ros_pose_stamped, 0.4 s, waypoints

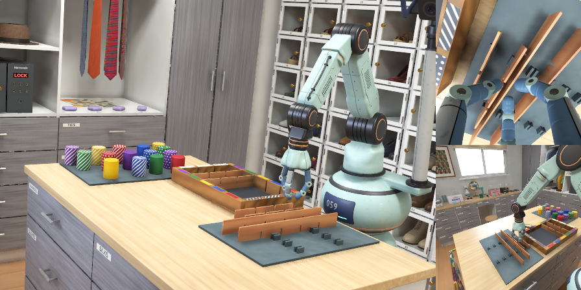R 431 102 102, 1 0 -100, 4 100 0, 21, tips 0 -19 147, 16 10 146, -16 9 146. Base. Camera 1700 1334 601, -60 -77 -20, -80 59 10
pose: {position: {x: 0.4307, y: 0.1017, z: 0.1022}, orientation: {x: 0.020, y: 1.000, z: -0.001, w: 0.006}}
gripper: {position: 0.0210}
thumb: {thumb_x: 0.0000, thumb_y: -0.0186, thumb_z: 0.1467}
index: {index_x: 0.0163, index_y: 0.0096, index_z: 0.1462}
middle: {middle_x: -0.0157, middle_y: 0.0089, middle_z: 0.1460}
base: {forward: 0.0000, left: 0.0000, turn_left: 0.000}

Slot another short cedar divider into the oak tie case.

pose: {position: {x: 0.4857, y: 0.0563, z: 0.0825}, orientation: {x: 0.016, y: 1.000, z: 0.000, w: 0.000}}
gripper: {position: 0.0221}
thumb: {thumb_x: 0.0000, thumb_y: -0.0188, thumb_z: 0.1468}
index: {index_x: 0.0167, index_y: 0.0098, index_z: 0.1464}
middle: {middle_x: -0.0162, middle_y: 0.0090, middle_z: 0.1462}
base: {forward: -0.0001, left: 0.0001, turn_left: 0.000}
